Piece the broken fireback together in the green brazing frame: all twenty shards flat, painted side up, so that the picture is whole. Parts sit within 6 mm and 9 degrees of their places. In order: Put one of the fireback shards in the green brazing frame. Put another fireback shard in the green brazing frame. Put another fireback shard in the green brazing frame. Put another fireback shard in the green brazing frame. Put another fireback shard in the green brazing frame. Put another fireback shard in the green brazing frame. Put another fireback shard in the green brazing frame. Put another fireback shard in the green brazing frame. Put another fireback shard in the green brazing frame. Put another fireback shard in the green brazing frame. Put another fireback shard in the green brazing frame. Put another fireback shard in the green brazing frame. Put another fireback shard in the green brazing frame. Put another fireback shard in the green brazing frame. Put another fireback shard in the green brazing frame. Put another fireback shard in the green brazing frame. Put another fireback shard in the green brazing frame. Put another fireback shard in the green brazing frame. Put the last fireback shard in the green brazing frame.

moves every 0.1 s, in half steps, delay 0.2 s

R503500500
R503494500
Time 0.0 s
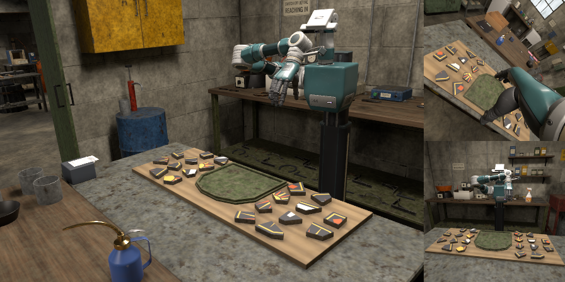C519 R566572572500600501431501427096t515488623i521606624m504606625r487607622l472604602e532538654

R503482500e500486500
R504466499e500468500
R504452499e500456500
R504446499e502452499
R503448500e500454500
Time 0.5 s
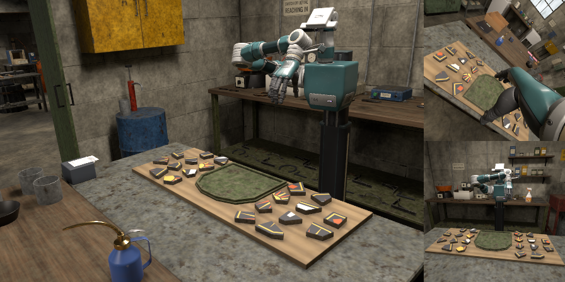C519 R565569572500600501431501428096t515488623i521606624m504606625r487607622l472604602e532535654

R503452500e500456500
R504458502e500460500
R503462500e499462498
R503456500e499458498
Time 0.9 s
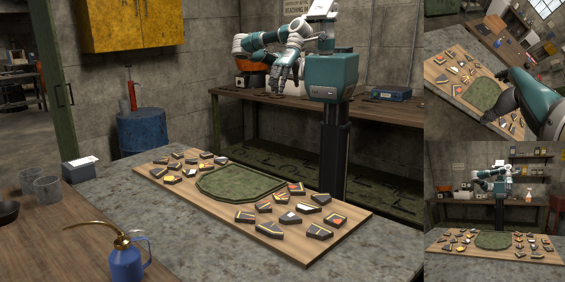C519 R566559572500600501431501428096t515488623i521606624m504606625r487607622l472604602e533525654

R504452499e499456498
R506456501e499456498
R506472501e497466500
hold
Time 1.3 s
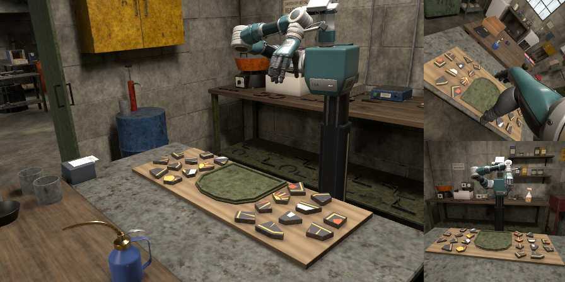C519 R565550572500600501431501428096t515488623i521606624m504606625r487607622l472604602e533517654

hold
hold
hold
hold
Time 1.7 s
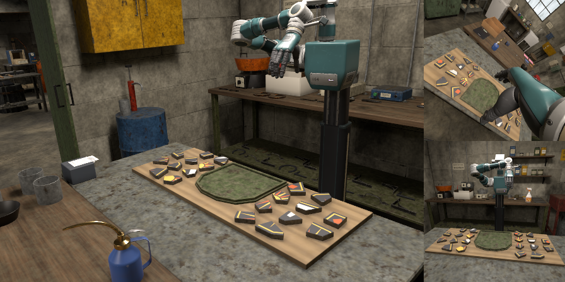C519 R566547572500600501431501427096t515488623i521606624m504606625r487607622l472604602e532512654

hold
B501500504
B505499513
B510499525
B516499538
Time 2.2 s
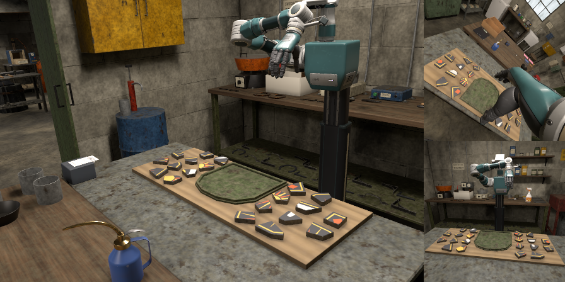C519 R566547572500600501431501427096t515488623i521606624m504606625r487607622l472604602e532512654

B520499549
B524499559
B527499568
R504498502 B530499575
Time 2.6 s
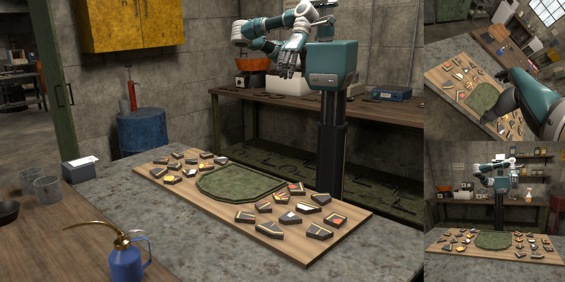C519 R571546564500600501437501422096t515488623i521606624m504606625r487607622l472604602e531512640

B532498581
B533499584
B534499585
B534499585
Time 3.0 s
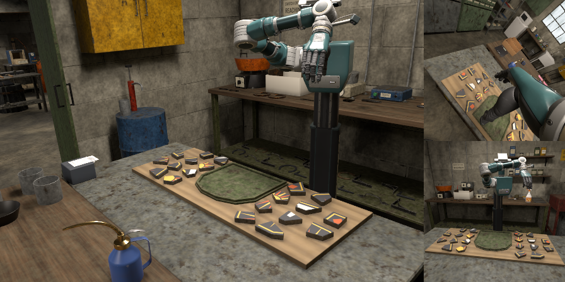C519 R589547542500600501455501411096t515488623i521606624m504606625r487607622l472604602e533512611

B533499583
B531499579
B529499572
B526498565
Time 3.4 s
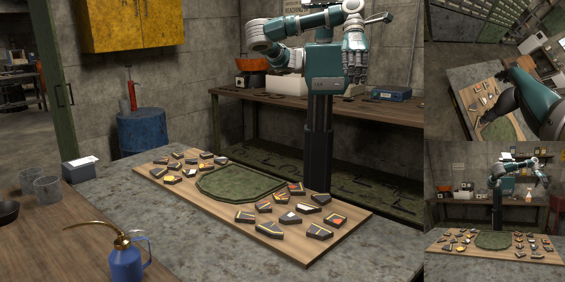C519 R613547524500600501478501403096t515488623i521606624m504606625r487607622l472604602e543512578

B522499556
B518499546
B513499534
B508499521
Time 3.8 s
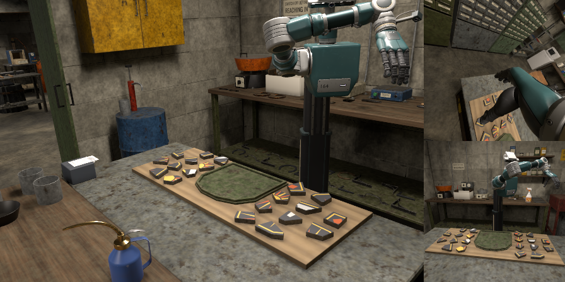C519 R635547514500600501496501400096t515488623i521606624m504606625r487607622l472604602e556512554

B503499509
hold
hold
hold
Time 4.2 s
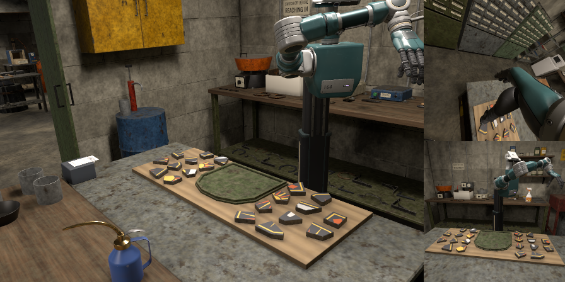C519 R644547512500600501503501400096t515488623i521606624m504606625r487607622l472604602e562512546

hold
hold
hold
hold
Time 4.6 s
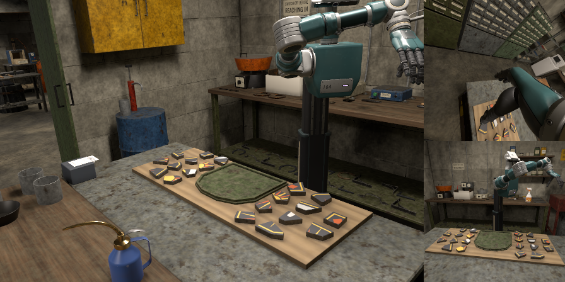C519 R643546512500600501503501400096t515488623i521606624m504606625r487607622l472604602e562512546

hold
Rr500499500
Ri501500500m501500500r500480501l501492504
Ri502500500m502500500r501448487l503463506
Rr502437457l507439486
Ri502500500r502457447l506446460
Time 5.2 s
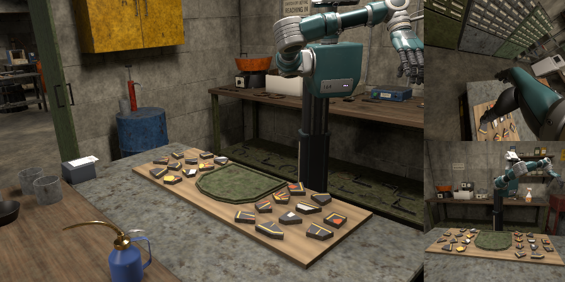C519 R643547512500600501503501400096t515488623i521606624m504606625r487602622l472603603e562512546

Rr502485460l505472455
Rr501499486l501496473
Rr500500498l500500491
Rr500500498
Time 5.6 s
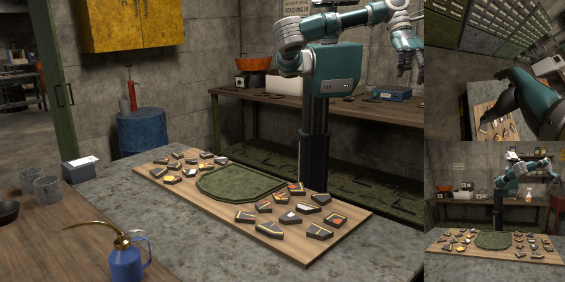C519 R643547512500600501503501400096t515488623i523605624m506606625r489540576l479539579e562512546

R502502503502500499500r500501497l500500498
R505506507504502495500r500500498
R507510510509504489500r500500499l500500498
R510516515516506481500r500500499l500500498e486512498
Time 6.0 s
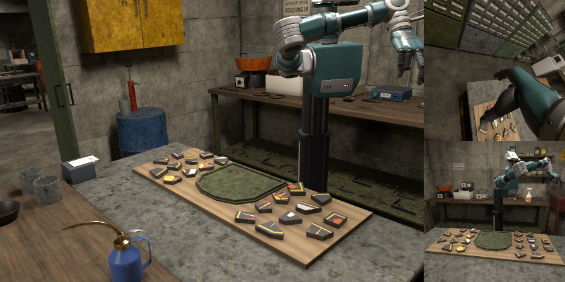C519 R643547512500600501503501400096t515488623i524605624m506606625r490540567l479539562e562512546

R512520521521510475500e480514499
R514524527527514469500e474520499
R519524533535518463500e473530497
R521522537541522458500e467532499
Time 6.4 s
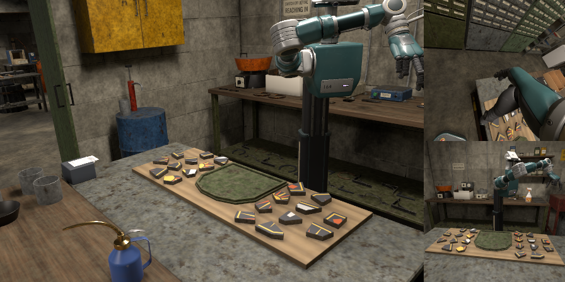C519 R646550515514598512498513401096t515488623i524605624m506606625r490540566l478539560e559514546

R522520541550528452500e461538501
R521512544557534449500e455542502
R520504545565540446500e452546505
R517492542572544446500e451548508
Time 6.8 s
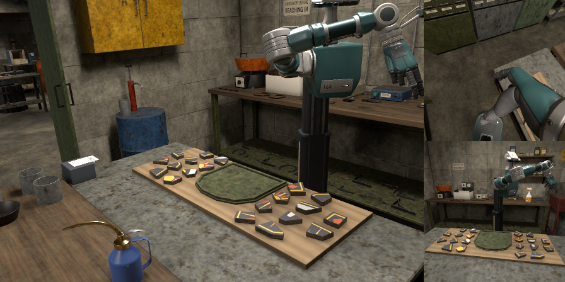C519 R650554522542585532491538408096t515488623i524605624m506606625r490540566l478539560e553520546

R513482540582550446500e443552513
R508470531592554447500e446552517
R499462520603558449500e442556522
R489456505613560449500e441556527
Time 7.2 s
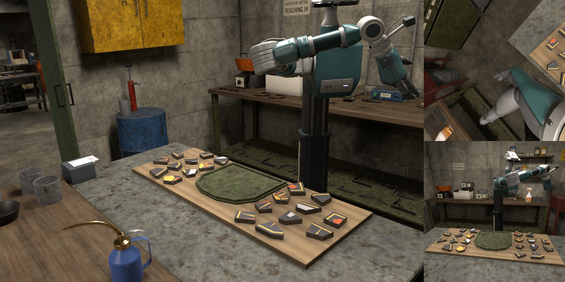C519 R655550532582536544490585448096t515488623i524605624m506606625r490540566l478539560e543529547

R479454491623562452500e440556533
R464456474630562454500e437558540
R451462459638558456500e436554545
R439472445645556456500e438552551
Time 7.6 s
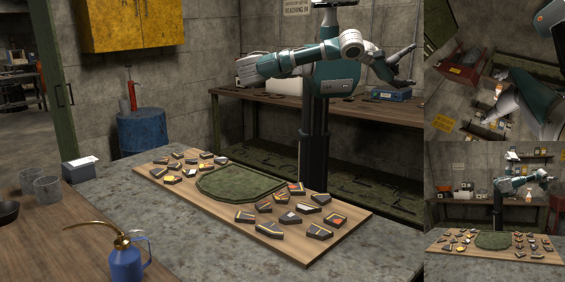C519 R654541532598486516512598514096t515488623i524605624m506606625r490540566l478539560e531539553

R428490436650554455500
R417506431654550454500
R409528430656548450500
R400546431657546448500
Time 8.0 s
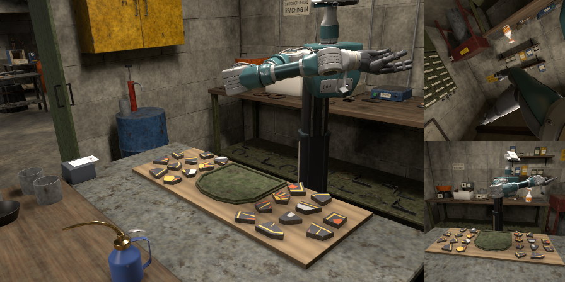C519 R642535519584475452554539575096t515488623i524605624m506606625r490540566l478539560e519549562

R393566436654548444500
R387582448652550441500
R383598460649552441500
R381612474644556440500
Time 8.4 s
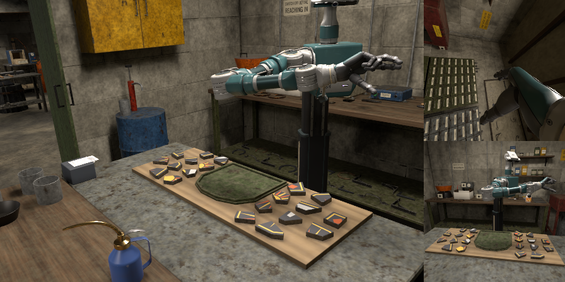C519 R618547502559530425571436529096t515488623i524605624m506606625r490540566l478539560e509555576

R381624491639564440500e466498573
R379632510631570443500
R379632530622576450500
R383628546611576460500
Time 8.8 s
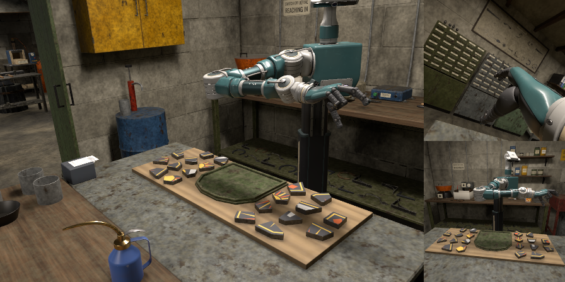C519 R594571499555570455530433433096t515488623i524605624m506606625r490540566l478539560e501556590

R391618560600574468500
R397606569588570479500
R404592576578564489500
R412578577567558497500
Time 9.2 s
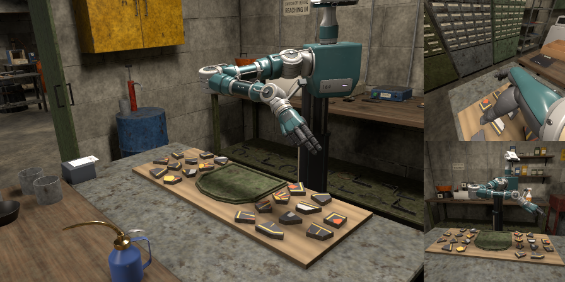C519 R571597509560578482473498404096t515488623i524605624m506606625r490540566l478539560e496553603

R421564576558550503500
R429552573551544506500
R438538568543538509500
R446530563537532511500
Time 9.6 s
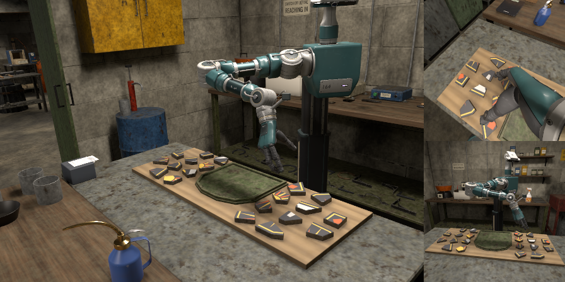C519 R553612525558582495440538430096t515488623i524605624m506606625r490540566l478539560e494548611

R456522556531526510500
R464516545526522509500
R472510537519516506500
R481506528515512504500
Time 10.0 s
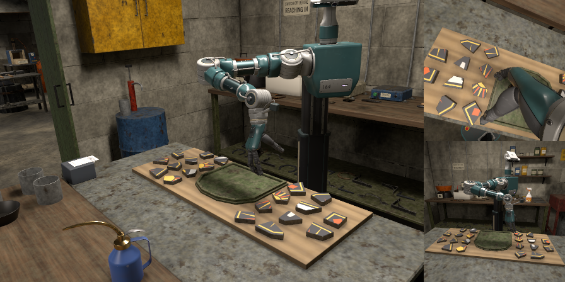C519 R543618537553585503425549456096t515488623i524605624m506606625r490540566l478539560e494546615

R488504518510508503500
R497502510
R501500504501500502500
hold
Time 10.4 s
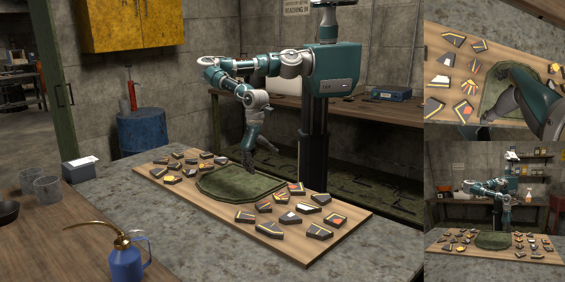C519 R539619542551586507420550466096t515488623i524605624m506606625r490540566l478539560e494545617

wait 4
R504498502
hold
hold
R502498503
hold
Rt500501500i500497501m500499500
R495500511i500496501
R485500523t500512503i499492502m500494501r500500499l501501499
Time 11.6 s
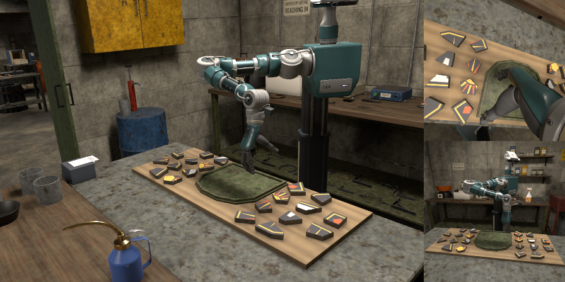C519 R539619543551586508420550467096t515488623i524605624m506606625r490540566l478539560e494545617

R469502549t500504501i500498500m500497500r500500501l501500500
R452502574t500509502i500497501m500497500r500500499
R437502591t500497499i500502499r500500501
R432502597
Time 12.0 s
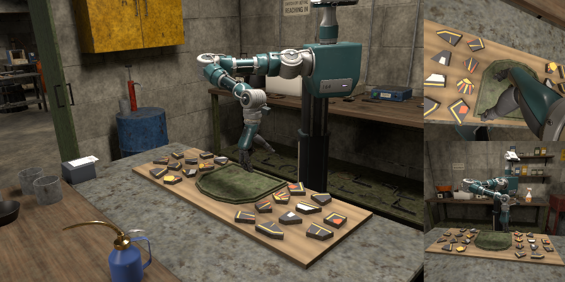C519 R537619545551586507420550467093t515494625i524599626m506603626r490540566l479539559e493541622

R430504599
R430506599501498502500i500501500
R430504599
R430504599
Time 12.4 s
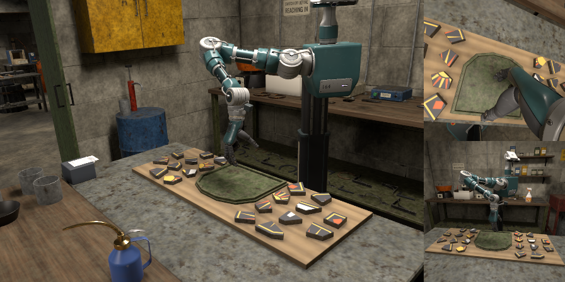C519 R522620565551586507420550467093t515493624i523600625m506602626r490540566l479539560e497525640

R430504599
R430504599
R436504592
R443504582
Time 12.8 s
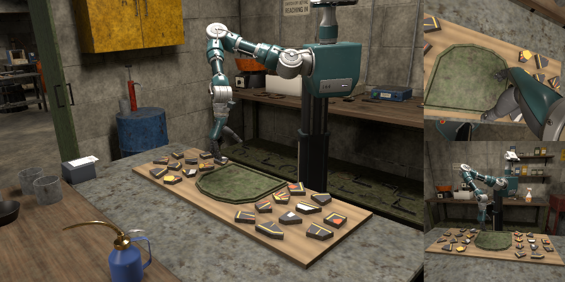C519 R508621585551586507420550466094t515492624i524601625m506602626r490540566l479539560e505513653

R458504562
R473502541
R487500519
hold
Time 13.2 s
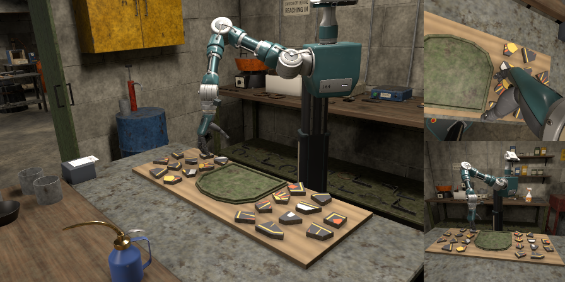C519 R497622601551586507420550467094t515492624i524601625m506602626r490540566l479539560e511508660

hold
hold
hold
hold
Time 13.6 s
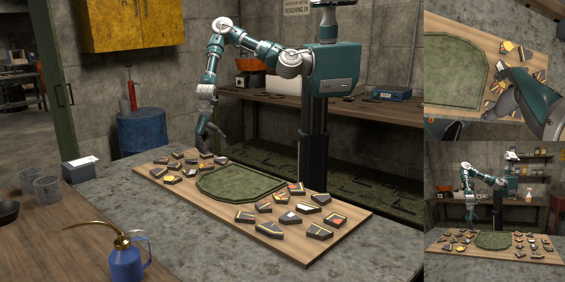C519 R495622604551586507420550467094t515492624i524601625m506602626r490540566l479539560e512508662

R505500497
hold
hold
hold
R491500509
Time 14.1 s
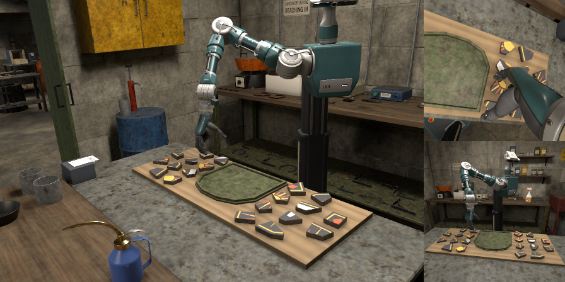C519 R495622604551586507420550467094t515492624i524601625m506602626r490540566l479539560e512508661

R477498523
R456496548
R438494568501500502500
R426494582
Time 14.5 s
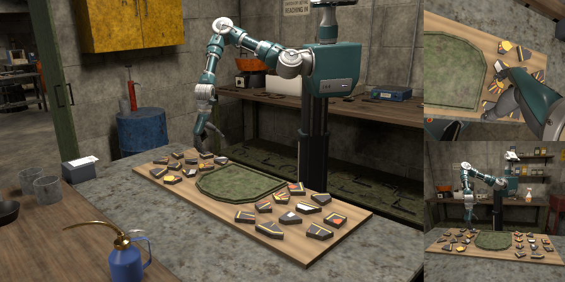C519 R492622606551586507420550466094t515492624i524601625m506602626r490540566l479539560e512509663

R421494586e517542552
R421494586
R421494586
R420494584
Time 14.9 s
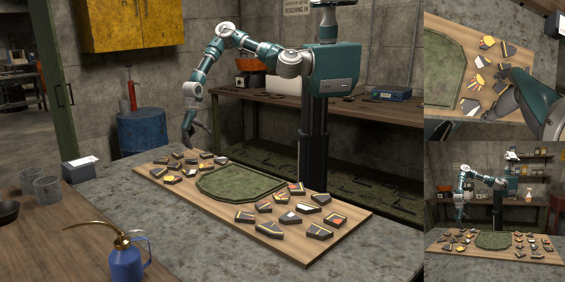C519 R479622620551586507420550467094t515492624i524601625m506602626r490540566l479539560e516513672

R420494584
R421492583
R423494584
R423494584
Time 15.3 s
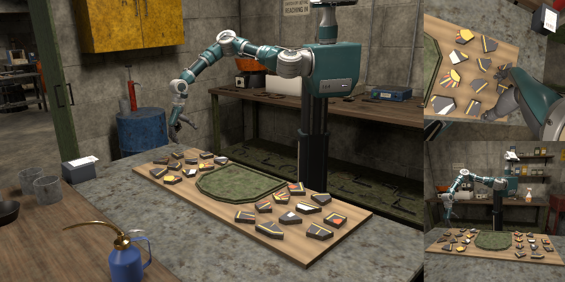C519 R460621640551586507420550466094t515492624i524601625m506602626r490540566l479539560e517523678

R423494582
R430494574
R440494564
R459496546
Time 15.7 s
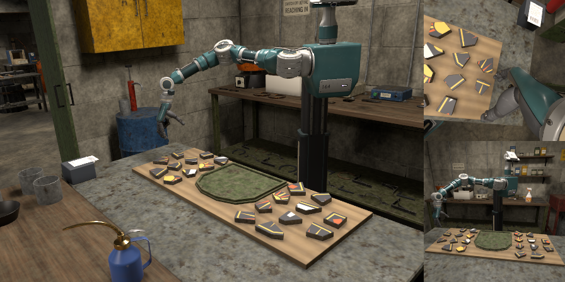C519 R446620655551586507420550466094t515492624i524601625m506602626r490540566l479539560e514533678

R476496529
R491496511
hold
hold
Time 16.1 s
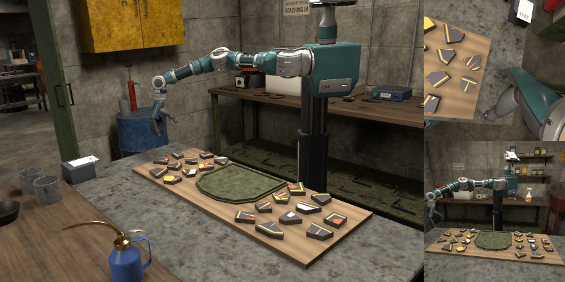C519 R436619666550586507420550466094t515492624i524601625m506602626r490540566l479539560e509541673

R505498497500502500500
hold
hold
R514494488t500501501i500499500m500498500
R524490475
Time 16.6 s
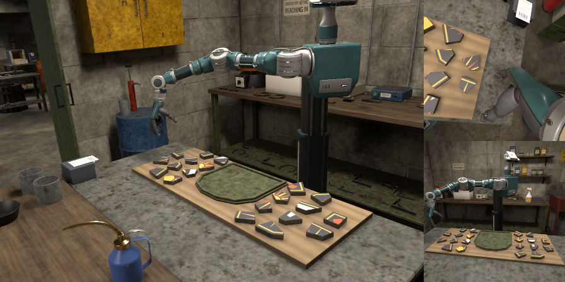C519 R436619666551586507420550466094t515492624i524601625m506602626r490540566l479539560e509542672

R546488450501496502500
R562490429501492502500e522448521
R575494412500486503500
R578496410499482506500
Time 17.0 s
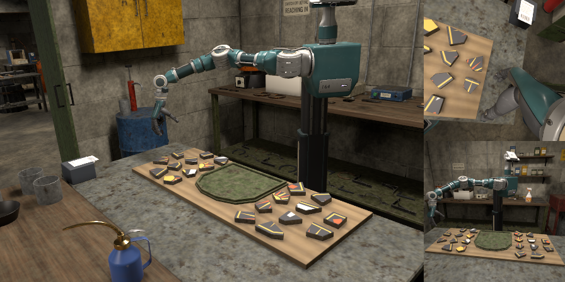C519 R440618661550586507420550466092t515493625i523600625m506600625r490540566l479539560e512537675

R579498407497478507500
R580498409497474507500
R582500408496472505500
R582500408497470507500
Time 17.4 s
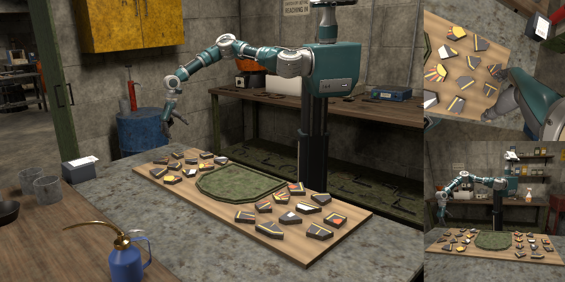C519 R454617644546588513423547457092t515493625i523600625m506600625r490540566l479539560e517526679

R580500406497470507500
R582498408496472505500
R582498408496472505500
R582500408495472506500
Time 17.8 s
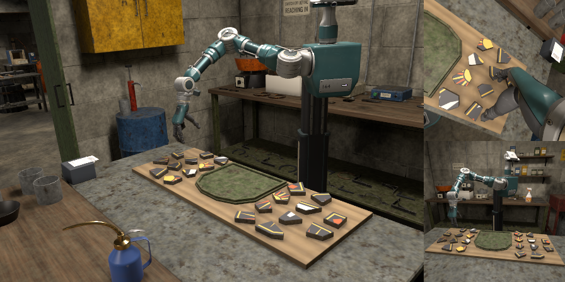C519 R470617627538590520431542441092t515493625i523600625m506600625r490540566l479539560e519519678

R582500408495470506500
R582500408493470505500
R582500408493472505500
R582500408493472505500
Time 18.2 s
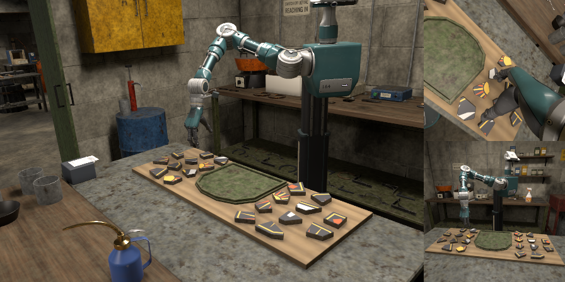C519 R485617609530592524443538427092t515493625i523600625m506600625r490540566l479539560e516514673

R583500409493472505500
R583500409493472505500e462526453
R583500409493472505500e460536450
R581500410493470505500e458542444
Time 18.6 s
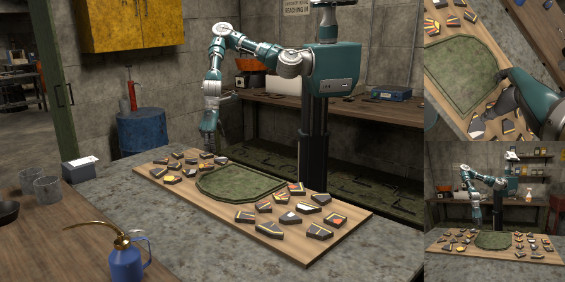C519 R501617591522594526457533416092t515493625i523600625m506600625r490540566l479539560e510514664

R583500409492470503500e456544435
R583498409492472503500e459550429
R583498409492472503500
R582500412494472502500
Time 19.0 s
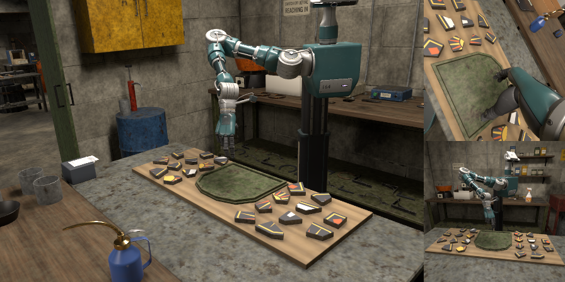C519 R514617575514596526472529408092t515493625i523600625m506600625r490540566l479539560e502522653

R582500412493472500500
R582500412491472501500
R583498414491470501500
R583498414491470501500
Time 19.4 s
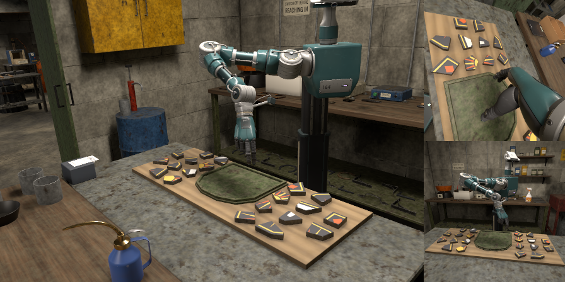C519 R532617555507597523493524403092t515493625i523600625m506600626r490540566l479539560e495533636

R582498415491472501500
R581498413491472501500
R582498415493472500500
R582498415492472499500e526546403
